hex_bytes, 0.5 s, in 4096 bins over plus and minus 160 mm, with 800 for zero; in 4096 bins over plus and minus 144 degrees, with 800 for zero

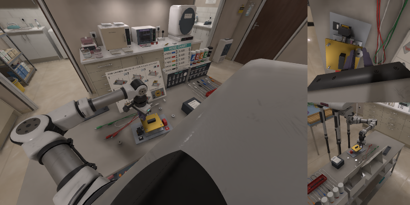R -71 505 393, -1 100 0, -78 -1 63, 22. Base. Camera 597, 0 69 72, 100 0 0

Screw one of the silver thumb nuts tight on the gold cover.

7F87F78268018026EDB24800800800
